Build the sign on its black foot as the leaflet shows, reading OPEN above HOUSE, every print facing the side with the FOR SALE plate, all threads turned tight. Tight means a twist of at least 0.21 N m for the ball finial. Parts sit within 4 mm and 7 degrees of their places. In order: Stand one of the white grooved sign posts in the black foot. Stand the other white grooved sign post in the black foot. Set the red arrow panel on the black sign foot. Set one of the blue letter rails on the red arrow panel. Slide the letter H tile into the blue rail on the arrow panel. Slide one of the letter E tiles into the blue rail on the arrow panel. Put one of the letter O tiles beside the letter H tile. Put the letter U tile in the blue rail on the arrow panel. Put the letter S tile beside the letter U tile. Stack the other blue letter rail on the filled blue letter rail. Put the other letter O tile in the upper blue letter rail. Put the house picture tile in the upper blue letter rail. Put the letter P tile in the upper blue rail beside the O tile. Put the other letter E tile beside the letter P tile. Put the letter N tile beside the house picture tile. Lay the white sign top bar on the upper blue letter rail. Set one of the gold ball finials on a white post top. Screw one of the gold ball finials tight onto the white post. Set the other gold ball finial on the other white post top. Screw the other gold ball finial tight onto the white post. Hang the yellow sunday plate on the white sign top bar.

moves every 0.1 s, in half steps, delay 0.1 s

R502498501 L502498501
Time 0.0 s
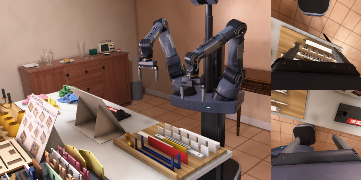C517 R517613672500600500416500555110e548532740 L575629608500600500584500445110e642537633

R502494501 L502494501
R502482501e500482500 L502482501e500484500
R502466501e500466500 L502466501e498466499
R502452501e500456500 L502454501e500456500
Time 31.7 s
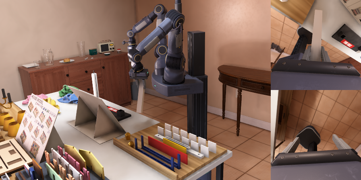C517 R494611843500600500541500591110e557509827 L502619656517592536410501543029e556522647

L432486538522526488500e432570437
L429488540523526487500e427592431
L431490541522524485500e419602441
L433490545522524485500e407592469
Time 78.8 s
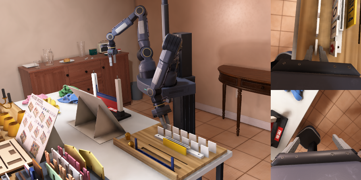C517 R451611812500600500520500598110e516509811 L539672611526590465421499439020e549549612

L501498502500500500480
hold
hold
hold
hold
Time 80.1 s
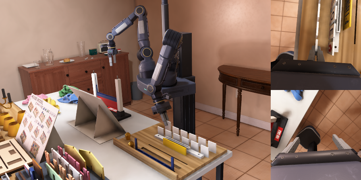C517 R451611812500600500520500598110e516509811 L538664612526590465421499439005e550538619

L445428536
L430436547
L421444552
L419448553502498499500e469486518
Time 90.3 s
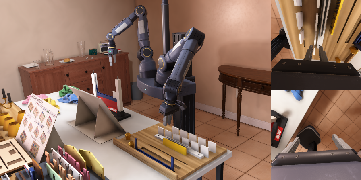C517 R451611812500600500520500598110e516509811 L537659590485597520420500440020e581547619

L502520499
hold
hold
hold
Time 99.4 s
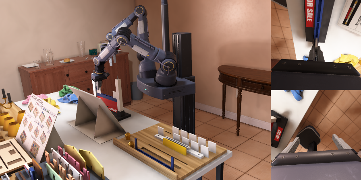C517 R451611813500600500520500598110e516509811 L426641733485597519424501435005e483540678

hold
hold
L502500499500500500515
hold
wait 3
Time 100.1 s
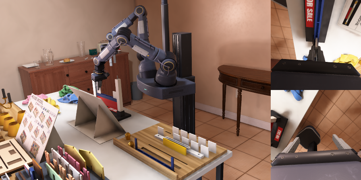C517 R451611813500600500520500598110e516509811 L426641733485597518424501435020e483541678

hold
L504492500
L504482500
L502466496
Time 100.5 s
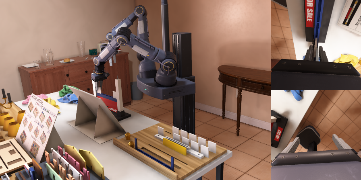C517 R451611813500600500520500598110e516509811 L426640734485597518424501435020e483540678

L501446493
L502442471
L503454436
L502476407499500498500
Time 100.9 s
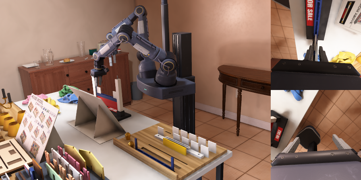C517 R451611813500600500520500598110e516509811 L426630729485597518424500435020e488535672

L503492395495500496500
L505504391495500496500
L511508390495502496500
L522510393493502495500
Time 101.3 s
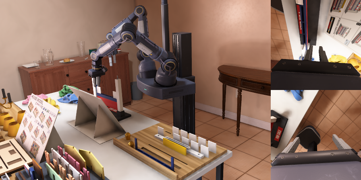C517 R451611813500600500520500598110e516509811 L427629706487598516424501435020e494534659

L535512395493500495500
L548514399493500495500
L558514403493502495500
L564514406493502492500
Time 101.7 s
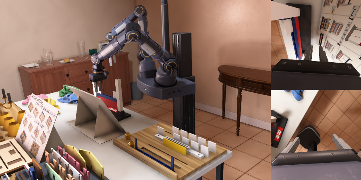C517 R451611813500600500520500598110e516509811 L435632684491599511424500435020e502532649

L569514410493500492500
L571514414493500495500
L573514417493502495500
L577514417493502495500
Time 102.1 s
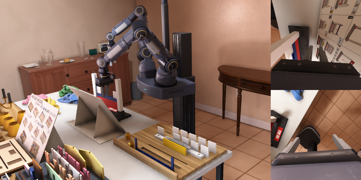C517 R451611813500600500520500598110e516509811 L449635664495600506423500436020e513528642

L577512422494500494500
L581512420493500492500
L582514421492502493500
L580514427493502495500
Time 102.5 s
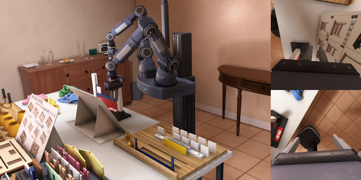C517 R451611813500600500520500598110e516509811 L466638647500600501423500436020e524525638

L582512426493500495500
L583512428494500494500
L587514426494502494500
L584514429493502495500
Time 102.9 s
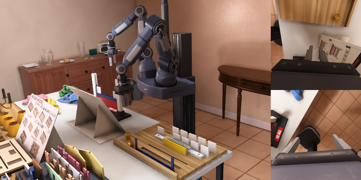C517 R451611813500600500520500598110e516509811 L483641631503600497422500437020e534523636

L588514427492500493500
L584512429493500495500
L586512428493500495500
L587512430493502495500
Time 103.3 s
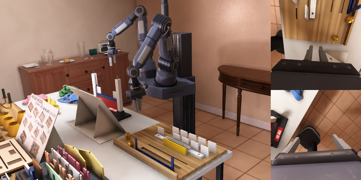C517 R451611812500600500520500598110e516509811 L502645615507599491422500438020e541522634

L586512428493502495500
L586512428492500493500
L584512429492500493500
L584512429493502495500
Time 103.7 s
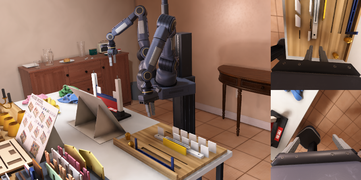C517 R451611812500600500520500598110e516509811 L520648599511598486421500438020e546524632

L584514429494502497500
L582520430495500496500
L582528433495500496500
L568536445
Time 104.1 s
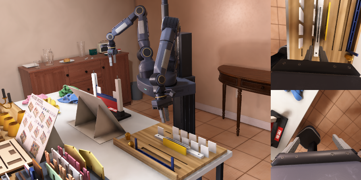C517 R451611812500600500520500598110e516509811 L538652583514597482421501439020e551528627

L546546464
L525548479
L509536492
L503520501
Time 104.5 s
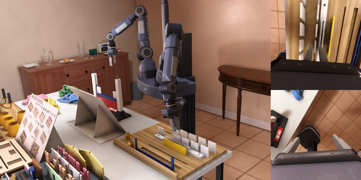C517 R451611812500600500520500598110e516509811 L547662576515597482421500439020e552536620

L499506503
hold
hold
hold
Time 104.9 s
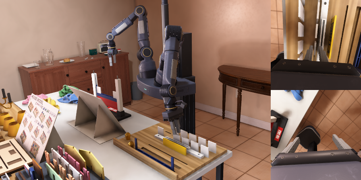C517 R451611812500600500520500598110e516509811 L547663576515597481421500439020e552536620

hold
hold
L499498503
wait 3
L503506505
L502512508
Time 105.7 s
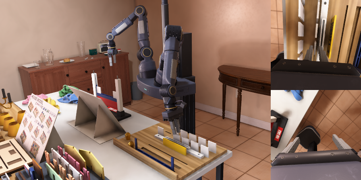C517 R451611812500600500520500598110e516509811 L547663576515597481421500439020e551537619

L501522506
L501528502
L501526502
L501516502
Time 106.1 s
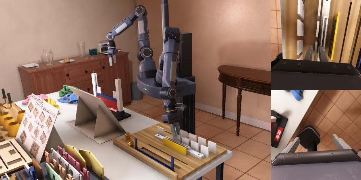C517 R451611812500600500520500598110e516509811 L547669577515597481421500439020e549540617

hold
hold
hold
L501498502500500500480
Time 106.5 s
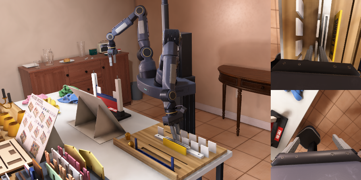C517 R451611812500600500520500598110e516509811 L547670577515597481421500439020e548541616

hold
hold
hold
hold
hold
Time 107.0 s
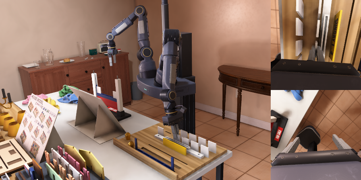C517 R451611812500600500520500598110e516509811 L547670577515597481421500439005e548541616

L500494500
L500486500
L501474502
L501464502
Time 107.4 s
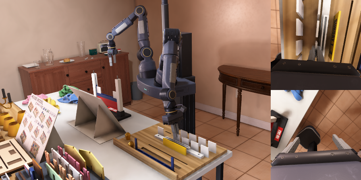C517 R451611812500600500520500598110e516509811 L547667577515597481421500439005e549539618

L493452508
L480438521
L458436535
L436446550
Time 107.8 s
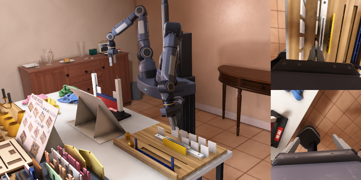C517 R451611812500600500520500598110e516509811 L542655581515597481421500439005e551530625

L423460560
L417468565500498500500
L418472567
L417474568
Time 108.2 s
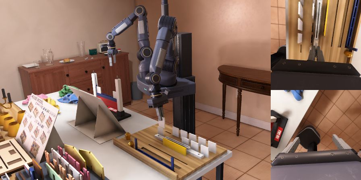C517 R451611812500600500520500598110e516509811 L524648595515597481421500438005e544523633

L417476568
L416474566500498500500
L416474566e475496512
L417474568
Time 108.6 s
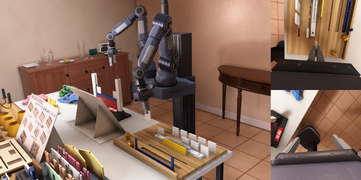C517 R451611812500600500520500598110e516509811 L506642609515597481422500438005e538521637

L417474568
L418476567503498501500
L419476569
L422474569
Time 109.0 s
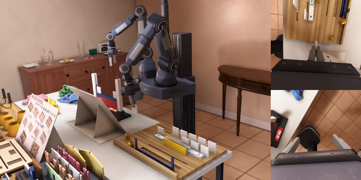C517 R451611812500600500520500598110e516509811 L488637624516597482422501437005e530521639

L423474571
L424474573500498500500
L426474576
L430474579
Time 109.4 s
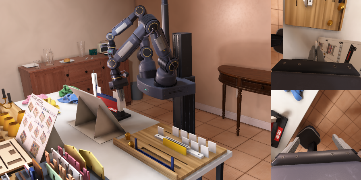C517 R451611813500600500520500598110e516509811 L471631640516597482423501436005e520523644

L434474581
L438474586501498502500
L443474590
L451476592
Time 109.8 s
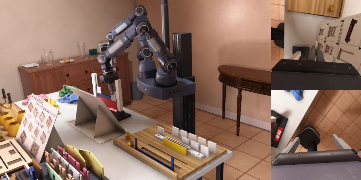C517 R451611813500600500520500598110e516509811 L457626659516597482424500435005e510525651

L461476598
L474476604500498500500
L488478604
L497482608e472504544
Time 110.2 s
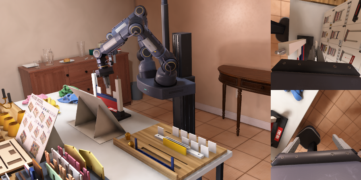C517 R451611813500600500520500598110e516509811 L450621681516597482424500435005e502525661

L503488606e472506544
L504496601
L504514585
L503536558
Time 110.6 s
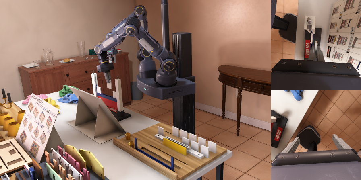C517 R451611813500600500520500598110e516509811 L451621702516597482424500435005e496527670

L502552529
L502558508
L503550501e483516514
L502534499e490510515
